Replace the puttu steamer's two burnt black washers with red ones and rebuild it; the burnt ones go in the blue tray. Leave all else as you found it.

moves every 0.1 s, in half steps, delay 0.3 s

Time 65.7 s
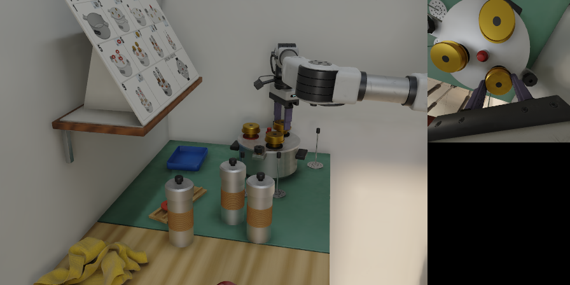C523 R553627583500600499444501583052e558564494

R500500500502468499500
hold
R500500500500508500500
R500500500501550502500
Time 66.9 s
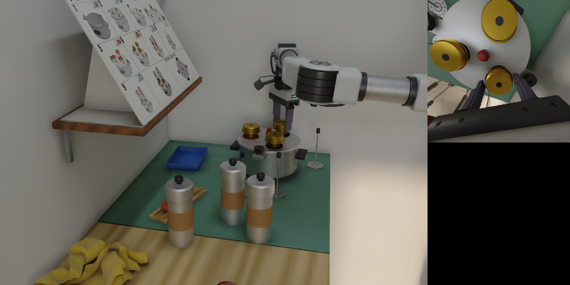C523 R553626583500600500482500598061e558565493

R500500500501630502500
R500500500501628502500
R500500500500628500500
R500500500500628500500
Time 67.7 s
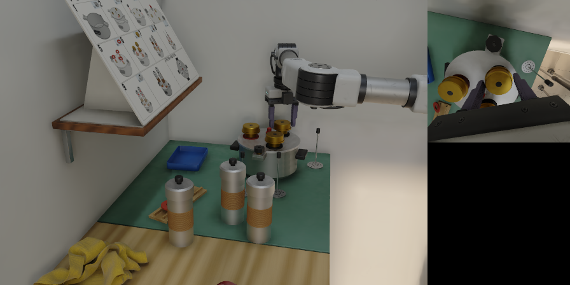C523 R553626583500600500600500495061e558567493

R500500500499628503500
R500500500499628503500
R500500500500628500500
R500500500500630500500
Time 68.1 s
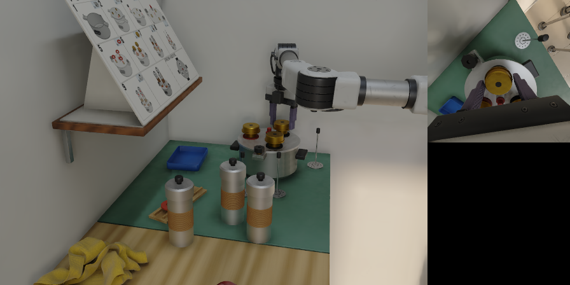C523 R553626583500600500558500419061e558568493

R500500500500630500500
R500500500499628503500
R500500500499620503460
R500500500501578502460
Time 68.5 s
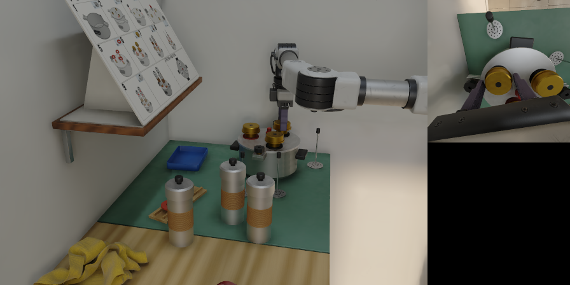C523 R553626583500600500461500408061e558569493

R500500500500532500460
hold
R500502500500500500460
R500502500500500500490
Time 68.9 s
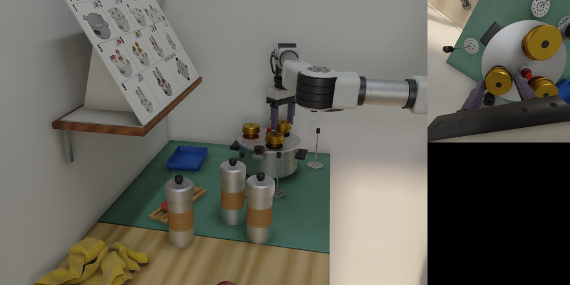C523 R553626583500600500418500443061e558569493

R500502500500500500490
R500502500500500500490
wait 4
R500502500500450500500
R500500500499400498500e500506500
R500500500499372498500
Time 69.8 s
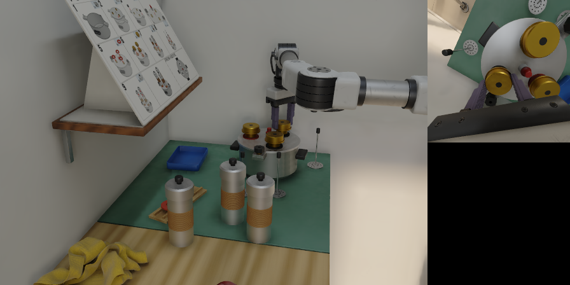C523 R554626583500600500418500443052e558569493

R500500500501372497500
R500500500501372497500
R500500500501372497500
R500500500501370497500
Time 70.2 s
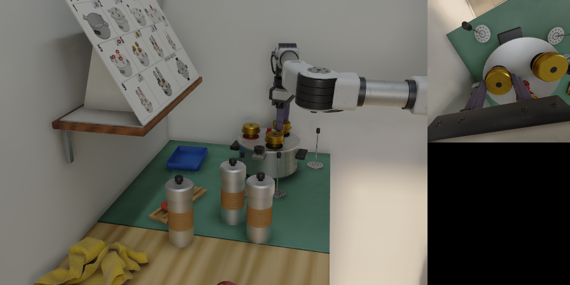C523 R554626583499600500491500400052e558569494

R499500498501370497500e500500500
R499500498502372499500
R499500498502372499500
R499500498502372499500
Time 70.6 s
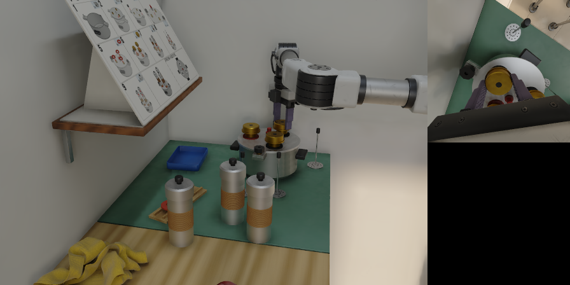C523 R553626583500600499573500432052e558567494

R499500498502370499500e499502498
R499500498501370497500
R501500497501372497500
R501500497501372497500
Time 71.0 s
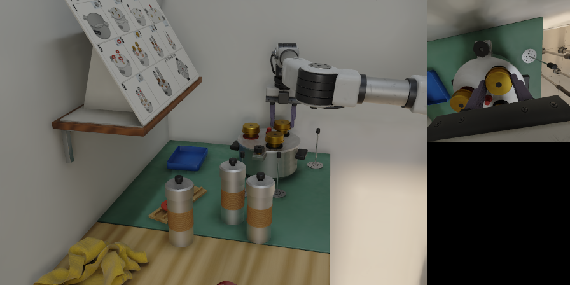C523 R553626583499600499600501503052e558567494

R502500499501372497500
R502500499501372497500
R502500499503372496500e499504494
R502500499504372498500
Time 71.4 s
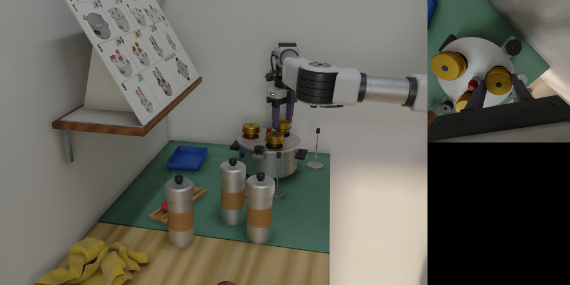C523 R553626583499600499560501580052e558566494

R502500499504370498500
R502500499504370498500
R502500499504372498500
R502500499504372498500
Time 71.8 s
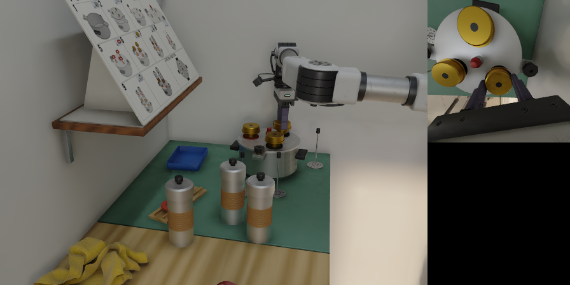C523 R553626583500600499474501597052e558565494

R502500499502380499510e500498496
R500500500502422499509
R500502500502468499500
hold
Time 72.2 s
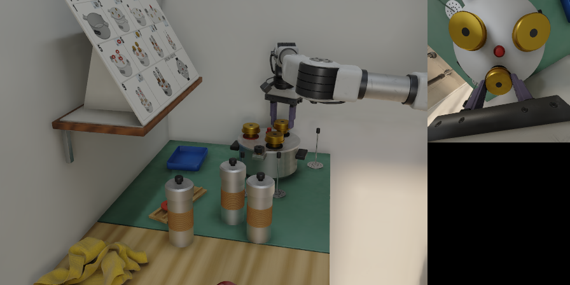C523 R553626583500600499409501542052e558563494

hold
hold
R501498502500508500500
R501498502501550502500
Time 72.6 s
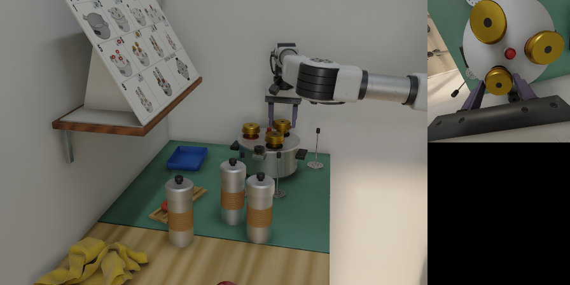C523 R553626583500600500404501528061e558564493

R500500500501596502500
R500500500501622502500
R500500500499628503500
R500500500499628503500
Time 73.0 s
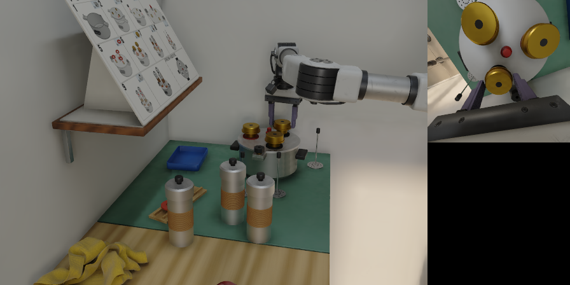C523 R553626583500600500418500558061e558564493

R500500500498628501500
R500500500500628500500
R500500500500630500500
R500500500501628502500
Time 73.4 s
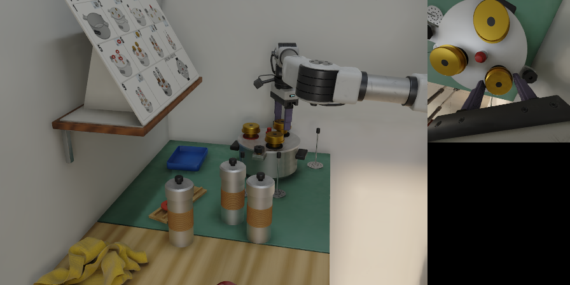C523 R553626583500600500493500600061e558565494

R500500500501628502500
R500500500501628502500
R500500500501628502500
R500500500501628502500e499510498
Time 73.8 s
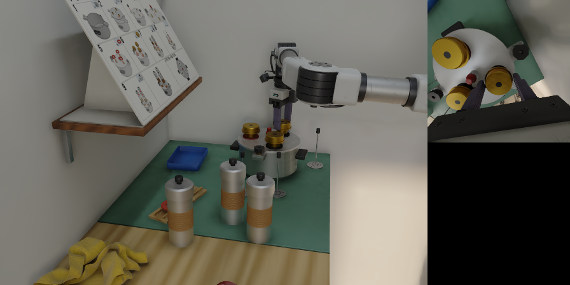C523 R553626583500600500581500558061e558566494

R500500500498628501500
R500500500498630501500
R500500500499630503500
R500500500501628502500
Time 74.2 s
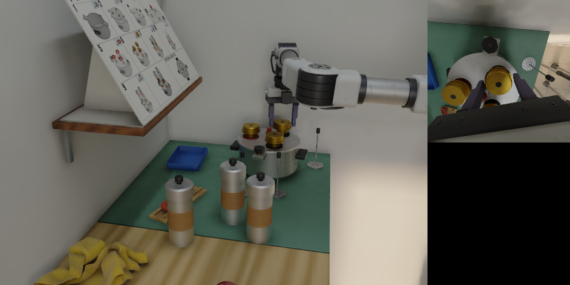C523 R553626583500600500599500484061e558567493

R500500500500628500500
R500500500500628500500
R500500500501628502500
R500500500501628502500
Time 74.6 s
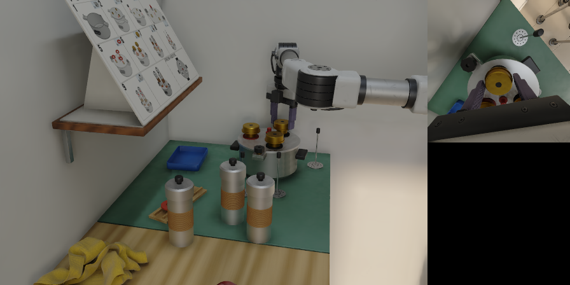C523 R553626583500600500549500413061e558568493

R499500498499628503500
R500500500499628503500
R500500500499620503500
R500500500500580500500
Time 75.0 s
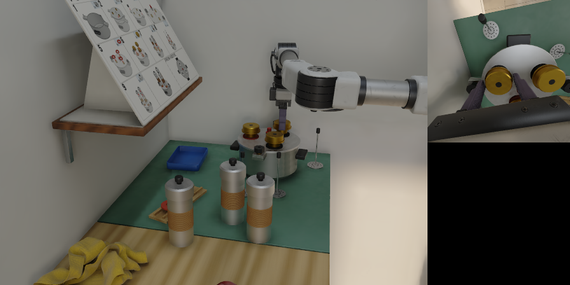C523 R553626583500600500462500408061e558568493

Re500506500
hold
hold
hold
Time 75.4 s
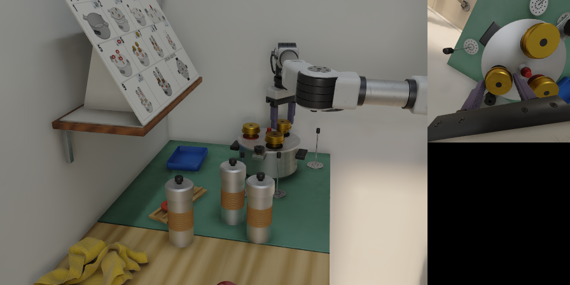C523 R553626583500600500418500443061e558569493

hold
R500500500500500500460
R500502500500500500460
R500500500500500500460
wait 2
R500500500500500500460
